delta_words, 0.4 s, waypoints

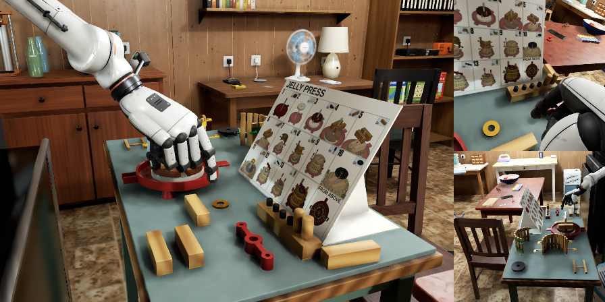R -95 288 759, 9 96 26, 90 4 -43, 83, tips 21 -5 177, 21 137 178, 9 62 105, -14 57 94, -30 55 85. Base. Camera 414, 0 31 95, 100 0 0

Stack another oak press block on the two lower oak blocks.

R right 15 down 30 near 92 tipnear 8 cw 26 tipleft 6 open 1t500499500i500500500m500500500r499500500l500500500 B500500500
